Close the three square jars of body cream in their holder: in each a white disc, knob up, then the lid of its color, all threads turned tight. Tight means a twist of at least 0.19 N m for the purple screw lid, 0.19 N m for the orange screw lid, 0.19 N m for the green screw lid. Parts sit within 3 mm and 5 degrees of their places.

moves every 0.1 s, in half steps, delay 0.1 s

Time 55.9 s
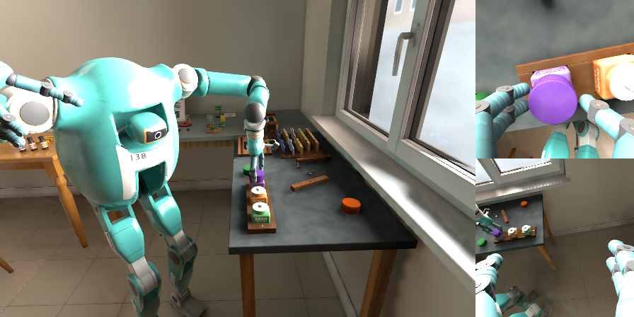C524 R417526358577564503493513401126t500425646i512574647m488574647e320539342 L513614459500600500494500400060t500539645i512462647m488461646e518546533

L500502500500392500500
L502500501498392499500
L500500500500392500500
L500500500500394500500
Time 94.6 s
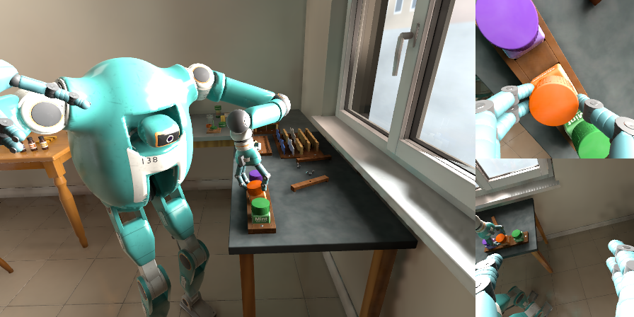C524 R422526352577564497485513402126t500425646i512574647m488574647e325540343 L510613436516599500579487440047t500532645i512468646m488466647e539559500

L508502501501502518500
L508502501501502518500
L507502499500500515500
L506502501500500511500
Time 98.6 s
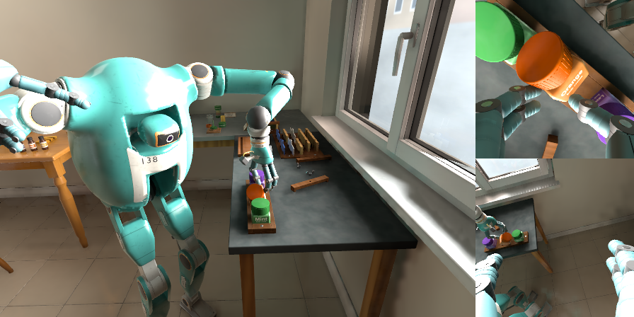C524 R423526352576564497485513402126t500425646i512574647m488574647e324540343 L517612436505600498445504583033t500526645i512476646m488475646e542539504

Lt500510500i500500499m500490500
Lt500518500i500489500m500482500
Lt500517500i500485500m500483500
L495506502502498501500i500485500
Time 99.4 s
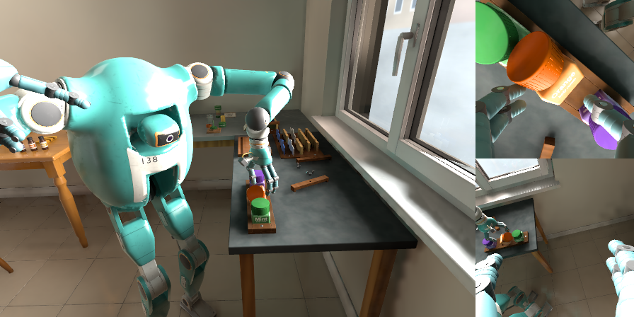C524 R422526352577564497485513402126t500425646i512574647m488574647e325540343 L516613437504600500444503583073t500545645i512454646m488456647e542540504

Li500502500
hold
L501498498502498501500t500504500i500497500m500496500
L500494496504492500500
L498492490510486498500
L495488487517480496500
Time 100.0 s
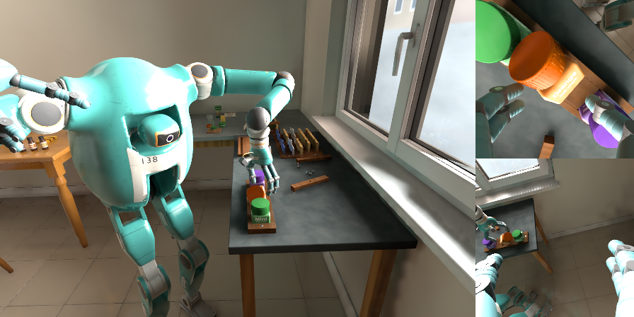C524 R422526352577564497485513402126t500425646i512574647m488574647e325540343 L516612436504600502441501581078t500548645i512453646m488453647e543540501

L495484482520474494500
L495482482523472493500
L495482482524472491500
L493486482523472488500e497500427
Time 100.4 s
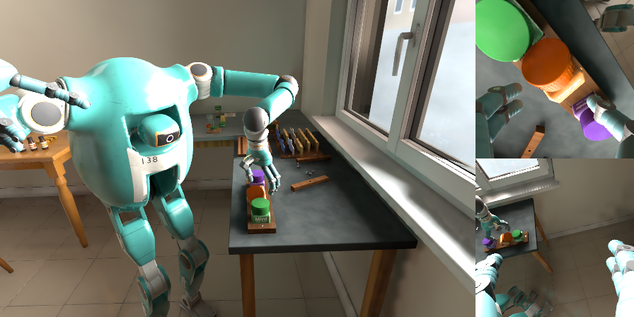C524 R422526352577564497485513402126t500425646i512574647m488574647e325540343 L515609433507598519426492567079t500549645i512452646m488452647e544543486

L493490482523472488500e497482427
L493492482521472487500e494470423
L491496481522472485500e492468424
L491500481522474485500e485466424
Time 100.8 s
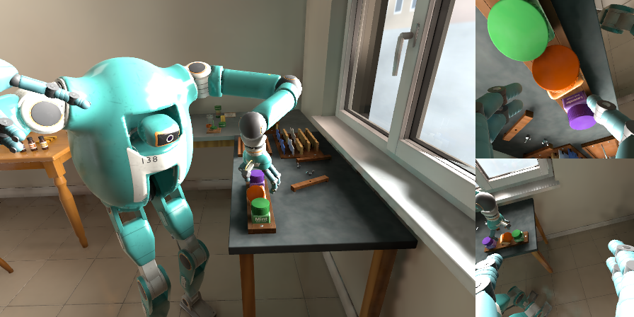C524 R422526352576564497485513402126t500425646i512574647m488574647e325540343 L513607429510592537413490548079t500549645i512452646m488452647e542537470

L490502483521474483500e481466424
L490504483521474481500e477470424
L490508483521474481500e470474424
L489508480520476480500e465476426
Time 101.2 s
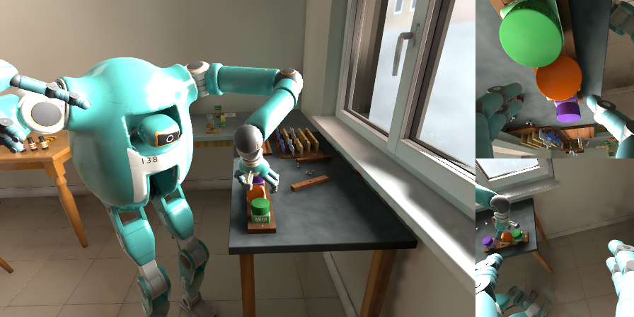C524 R422526352576564497485513402126t500425646i512574647m488574647e325540343 L511607426513583554404497529079t500549645i512452646m488452647e537531453

L488510482520478480500e460480426
L489512484520478478500e455484428
L491514485519480476500e456496437
L493516490517482477500e458506447
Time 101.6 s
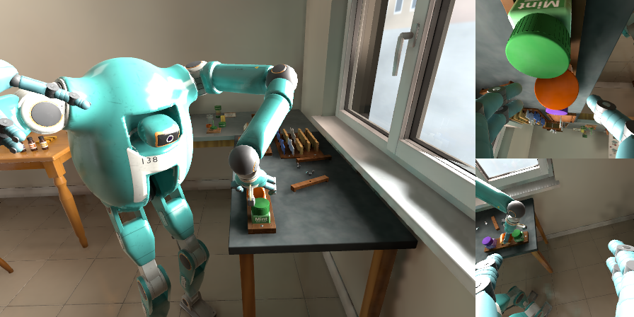C524 R422526352577564497485513402126t500425646i512574647m488574647e324540343 L509609422515571568401510512079t500549645i512452646m488452647e528528437

L495522502515484480500e466510459
L499518508509490489500e481508479
L501514512
L503508508
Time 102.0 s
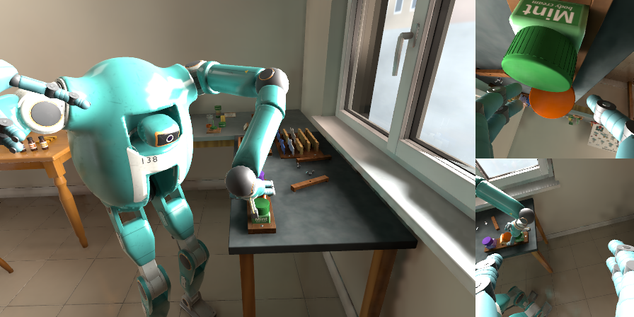C524 R422526352576564497485513402126t500425646i512574647m488574647e324540343 L509613423516563576402521504079t500549645i512452646m488452647e523530432

hold
hold
hold
L501500503t500490500i500509500m500508500
L505502504501500498500t500487500i500513500m500512500
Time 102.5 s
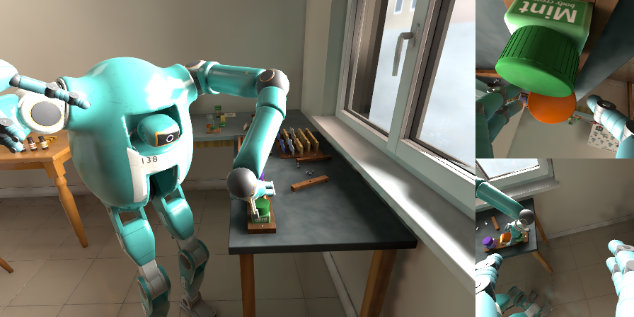C524 R422526352577564497485513402126t500425646i512574647m488574647e324540343 L509613424516563576402521504079t500549645i512452646m488453647e524530433

Lt500488500i500512500m500512500
Lt500489500i500512500m500512500
Lt500489500i500512500m500512500
Lt500499500i500501500m500501500
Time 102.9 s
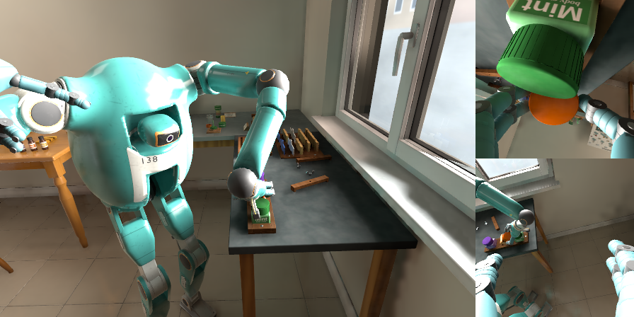C524 R422526352577564497485513402126t500425646i512574647m488574647e324540343 L510613424517562576402521504050t500534646i512467647m488467647e524530433

L499498502495500502500t500491498i500506499m500505499
L501496503491500505500t500482495i500512497m500512497
L503494503486500507500t500479494i500516496m500516496
L504492506481500509500t500477494i500519496m500518496
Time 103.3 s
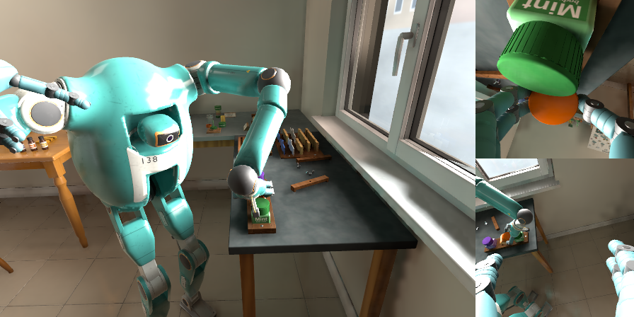C524 R422526352577564497485513402126t500425646i512574647m488574647e324540343 L510613424515566573402519503048t500533645i512467646m488467647e527528436

L507492510475498513500
L508494512474500515500
L508494512474502515500m500518496
L508494512474502515500
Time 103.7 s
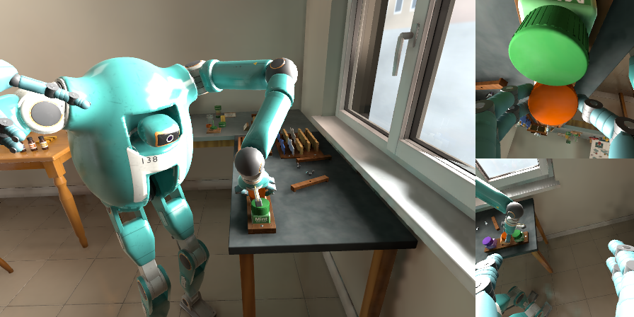C524 R422526352577564497485513402126t500425646i512574647m488574647e324540343 L511612426509580560401510501048t500532645i512467646m488467646e534522448

L507496514473500512500
L504498515474500510500
L504498515474502508500
L502498514473502506500
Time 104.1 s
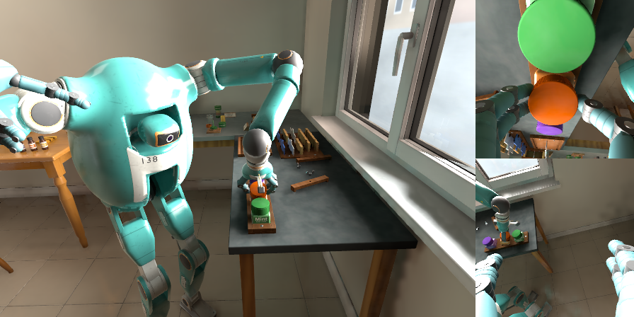C524 R422526352577564497485513402126t500425646i512574647m488574647e324540343 L512612429502591542400502500048t500532645i512467647m488467646e540518462

L501500513477500503500
L500500511482500501500e508486541
L499500506488500501500
hold
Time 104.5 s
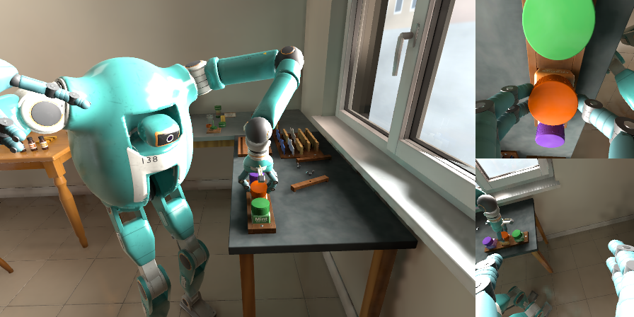C524 R422526352577564497485513402126t500425646i512574647m488574647e324540343 L512612431500596528400500501048t500532645i512467647m488467646e542516472

hold
hold
L499500502496500500500
L502500505491500500500
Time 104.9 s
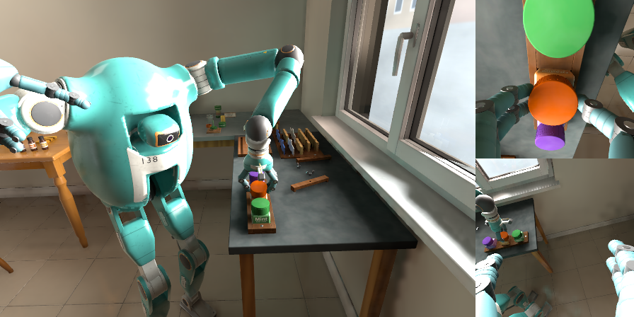C524 R422526352577564497485513402126t500425646i512574647m488574647e324540343 L512612431500596526400500501048t500532645i512467647m488467646e542516473

L500500509485500500500
L500502511480500500500
L501502513478500501500
L501502512479500502500
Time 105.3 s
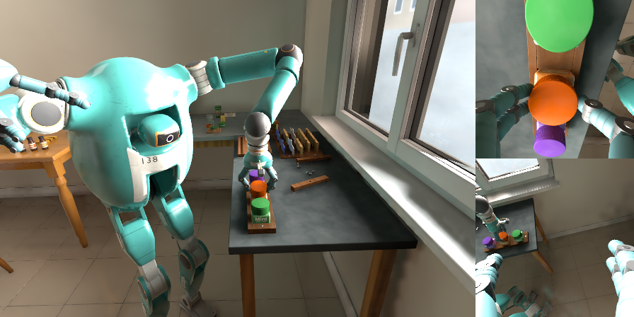C524 R422526352577564497485513402126t500425646i512574647m488574647e324540343 L512613433500599515400500501048t500532645i512467647m488467646e544515482

L500502509482500501500
L500506509485500500500
L500508509489502500500
L500506504494502499500
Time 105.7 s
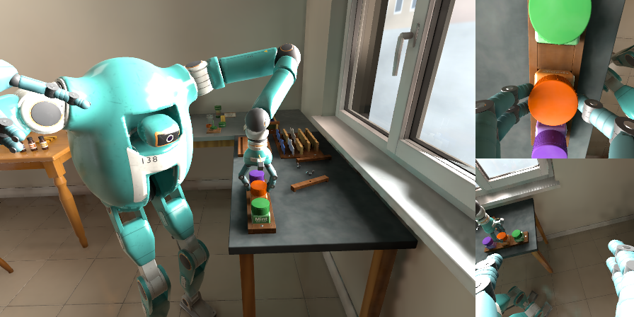C524 R422526352577564497485513402126t500425646i512574647m488574647e324540343 L513613435499600502400499501048t500532645i512467647m488467646e544516490

L500504500
L500506500
hold
hold
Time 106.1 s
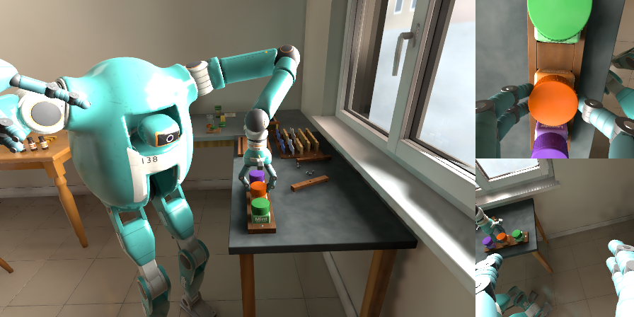C524 R422526352577564497485513402126t500425646i512574647m488574647e324540343 L512614436500600500400500501048t500532645i512467647m488467646e544516491

hold
L501502498500508500500t500475492i500521494m500520495
L501500498500516500500t500474491i500522494m500521495
L501500498500520500500
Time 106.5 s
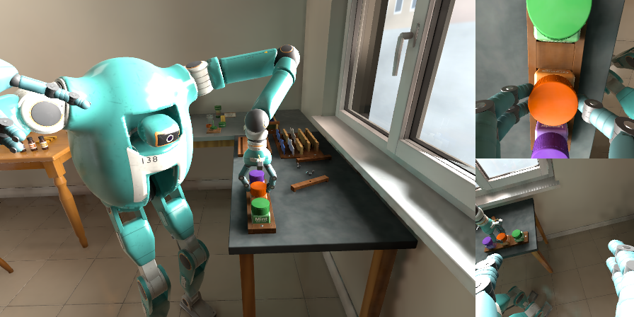C524 R422526352577564497485513402126t500425646i512574647m488574647e324540343 L512614436500600500400500505048t500532645i512467647m488467646e544516491

L501502498500524500500
L500502496500524500500
L500500496498522499500e499494493
L500500496498516499500
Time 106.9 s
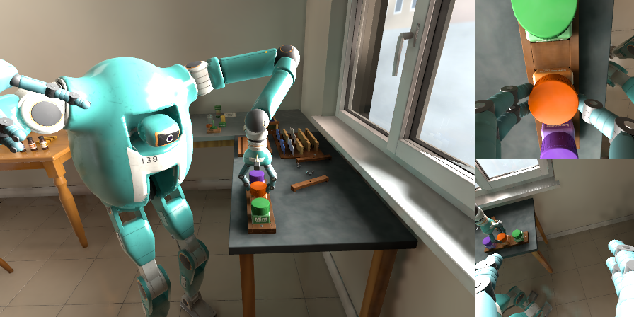C524 R422526352577564497485513402126t500425646i512574647m488574647e324540343 L512614436500600501402500518047t500532645i512467647m488468646e544516491

hold
hold
L500502496t500480495i500517496m500515497
L500502496500504500500t500493499i500506499m500505499
L500500496t500501500i500499500m500499500
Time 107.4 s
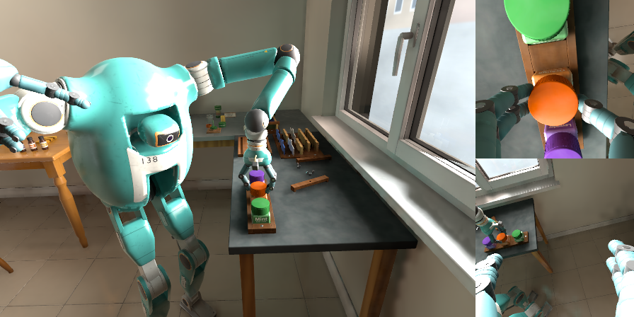C524 R422526352577564497485513402126t500425646i512574647m488574647e325540343 L512614436500600500402500521048t500532645i512467647m488468646e544515490

L501500498500508500500t500502500i500498500m500498500
L500498500500534500500t500503500i500497500m500497500
L500498500500566500500t500503500i500495500m500497500
L501498503500588500500t500505500m500496500e497490497
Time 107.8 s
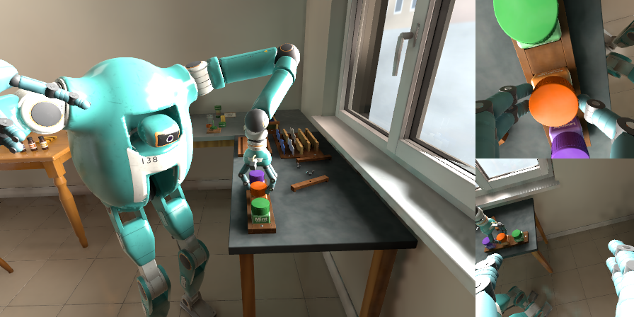C524 R422526352577564497485513402126t500425646i512574647m488574647e324540343 L512614436500600500411500545054t500536645i512464647m488464647e544515490

L501500503500598500500
L502500501500602500500i500499500
L502502501500602500500t500501500e499490493
L502500501500602500500
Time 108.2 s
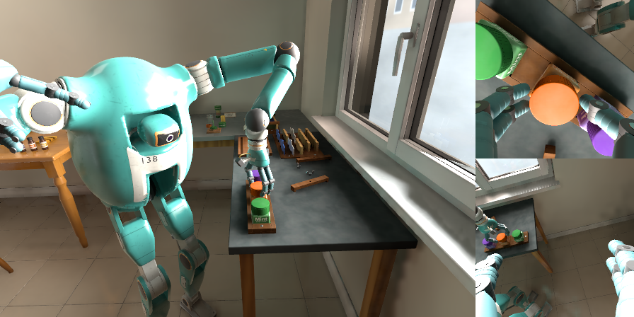C524 R422526352577564497485513402126t500425646i512574647m488574647e324540343 L513614436500600500465500594061t500540645i512462647m488462647e543513489

L500500500500600500500
L500498500500588500500
L502500501500568500500e497490492
L502500501500538500500
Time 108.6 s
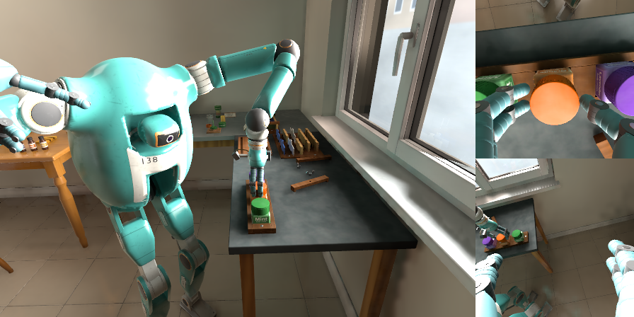C524 R422526352577564497485513402126t500425646i512574647m488574647e325540343 L513614436500600500529500596061t500540645i512462647m488462647e543511489

L501500498500514500500
hold
hold
L499500502t500496500i500504500m500504500
L498500504500498500500t500488500i500512500m500512500
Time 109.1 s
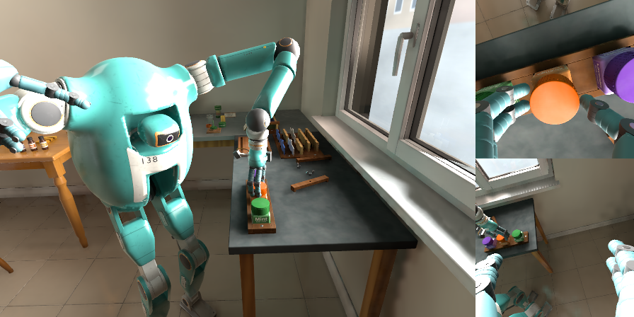C524 R422526352577564497485513402126t500425646i512574647m488574647e324540343 L513614436500600500535500594061t500540645i512462647m488462647e543510488

Lt500488500i500512500m500512500
L500502500500496500500t500498500i500502500m500502500
L500502500500488500500t500487497i500509498m500509498
L500502500500478500500t500475492i500518495m500518495
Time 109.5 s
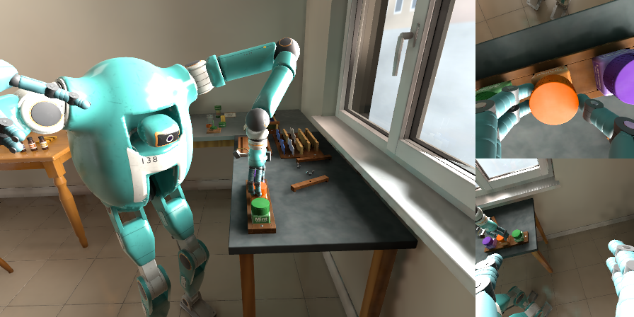C524 R422526352577564497485513402126t500425646i512574647m488574647e324540343 L513614436500600500532500595050t500534646i512467647m488467647e543511488

L500500500500468500500t500469488i500523493m500523493
L500500500500462500500t500471489
L500500500500462500500t500469488i500526492m500526492
L503498499500464500500i500525493
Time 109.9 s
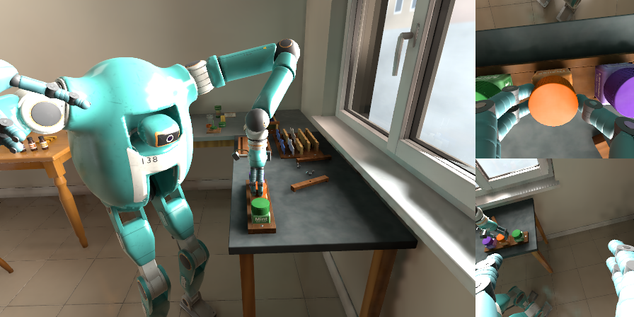C524 R422526352577564497485513402126t500425646i512574647m488574647e324540343 L513614436499600500510500599046t500532645i512469646m488467646e543512489

L503500499501476498500m500527492
hold
hold
L503500499500484500500
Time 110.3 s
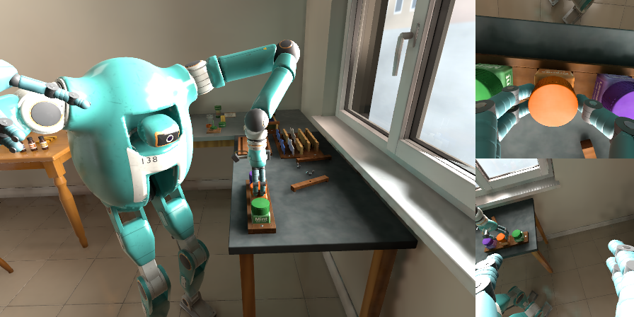C524 R422526352577564497485513402126t500425646i512574647m488574647e324540343 L512614436500600500499500600046t500531645i512469646m488467646e543512489

L503498499500472500500
L503498499500468500500
L502500501500470500500
L502500501500480500500
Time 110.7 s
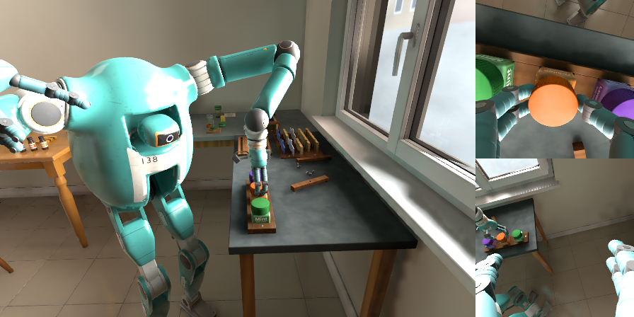C524 R422526352577564497485513402126t500425646i512574647m488574647e325540343 L513614436500600500479500598046t500531645i512469646m488467646e543513490

hold
hold
L501500498500470500500e500496496
L501500498500440500500t500471490i500523494m500525493
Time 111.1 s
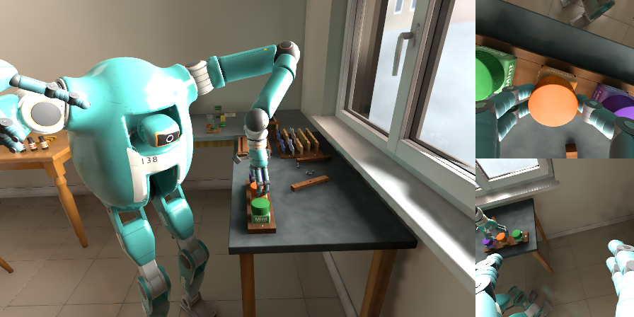C524 R422526352577564497485513402126t500425646i512574647m488574647e325540343 L513614436500600500474500597046t500531645i512469646m488467646e543513489

L501498498500420500500
L501500498500410500500t500473490i500522494m500524493
L502500496500406500500t500473491m500524494e501506503
L502498496500404500500
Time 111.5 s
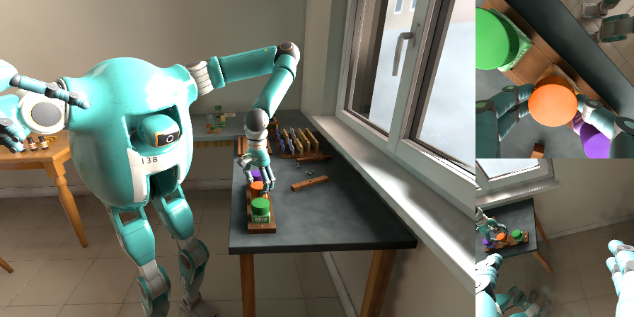C524 R422526352577564497485513402126t500425646i512574647m488574647e325540343 L513614436500600500418500557046t500532645i512469646m488467646e543514490

L502500496500404500500i500521494m500523494
L503500499500404500500e501506503
L503498499500404500500
L503500499500406500500
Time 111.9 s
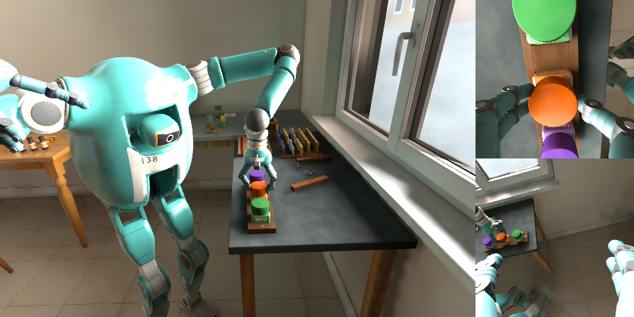C524 R422526352576564497485513402126t500425646i512574647m488574647e325540343 L513614435499600500400499498046t500532645i512469646m488467646e544516491

L504500500500406500500
L504500500500404500500e499502502
L503500499501404498500
L503500499501406498500t500474492i500521495
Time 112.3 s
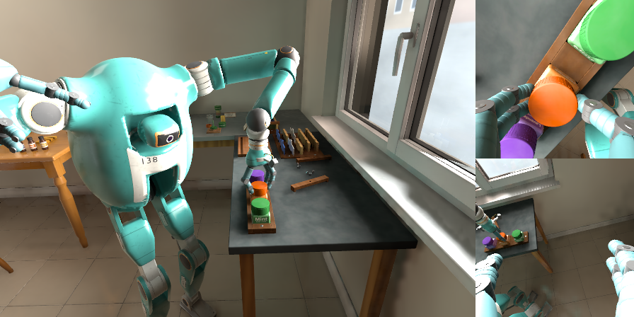C524 R422526352577564497485513402126t500425646i512574647m488574647e325540343 L513614435500600500432500426046t500532645i512469646m488467646e544517492

L504500502500406500500
L504500502500404500500
L502500501500404500500e500502504
L504500502500404500500
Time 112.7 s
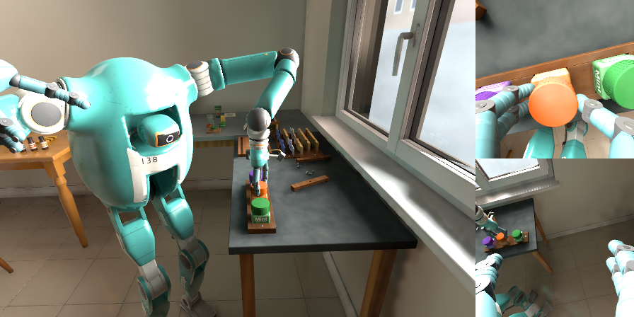C524 R422526352577564497485513402126t500425646i512574647m488574647e325540343 L514614435499600500488500401046t500532645i512469647m488467646e544519494

L504500502500406500500
L501500503500406500500
L501500503501404498500e500504504
L502500501500404500500
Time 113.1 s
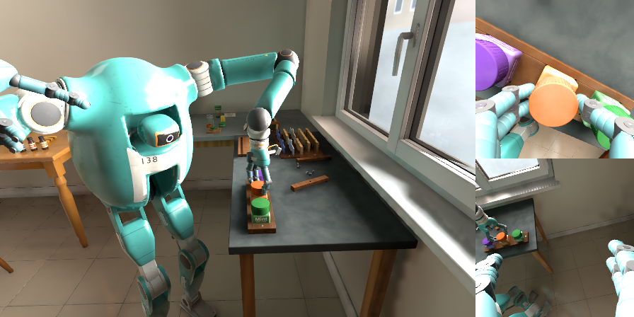C524 R422526352577564497485513402126t500425646i512574647m488574647e324540343 L514613436500600500563501422046t500532645i512469647m488467646e544520495

L501500503500406500500
L501500503500406500500e500504504
L499500502500404500500
L499500502500404500500
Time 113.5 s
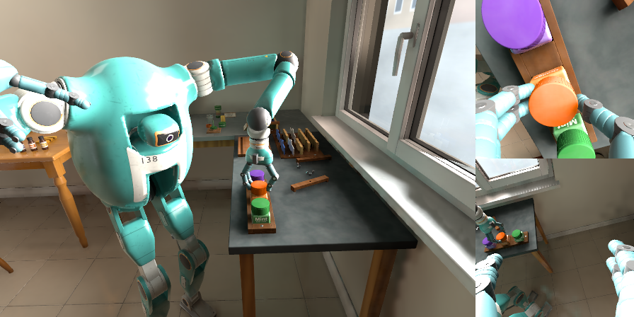C524 R422526352576564497485513402126t500425646i512574647m488574647e325540343 L514613436499600500596501474046t500532645i512469647m488467646e544521496

L499500502501406498500
L499500502501408498500e500502500
L499500502500420500500
L500500500500438500500
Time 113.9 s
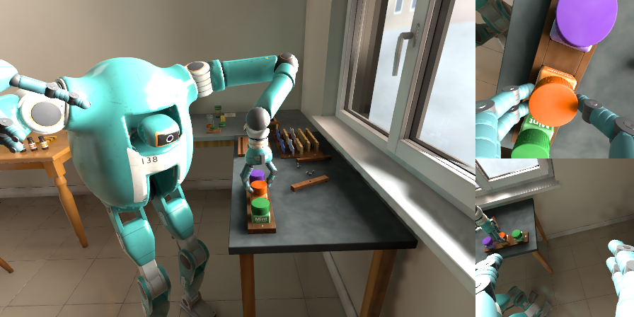C524 R422526352577564497485513402126t500425646i512574647m488574647e324540344 L513613436500600500591500542046t500532645i512469647m488467646e544523497

L500498500500464500500
L500494500
L500492500
L500492500
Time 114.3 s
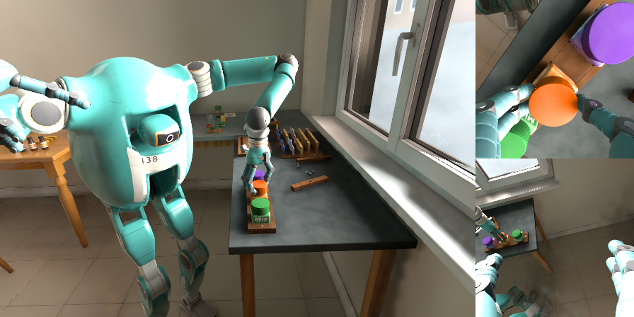C524 R422526352577564497485513402126t500425646i512574647m488574647e324540344 L513613437500600500579500561046t500532645i512469647m488467646e544523497

L500494500
hold
hold
L500490500
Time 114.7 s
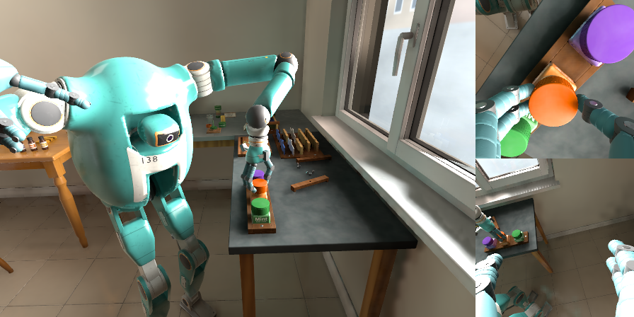C524 R422526352577564497485513402126t500425646i512574647m488574647e324540344 L513612437500600500580500561046t500532645i512469647m488467646e544522498

L500480500
L500470500
L499466502
L499470502
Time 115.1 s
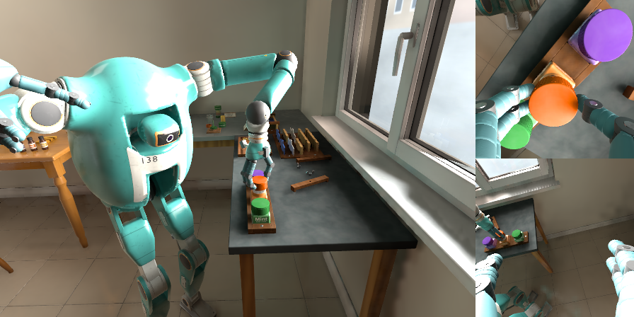C524 R422526352577564497485513402126t500425646i512574647m488574647e324540344 L513606437500600500580500561046t500532645i512469647m488467646e543519499

L500478500
L500488500
hold
hold
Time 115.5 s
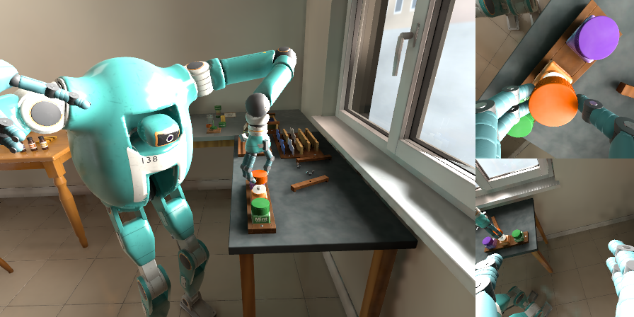C524 R422526352577564497485513402126t500425646i512574647m488574647e324540344 L513603437500600500580500561046t500532645i512469647m488467646e543518500

hold
L493514495
L489528491e506512476
L492534494
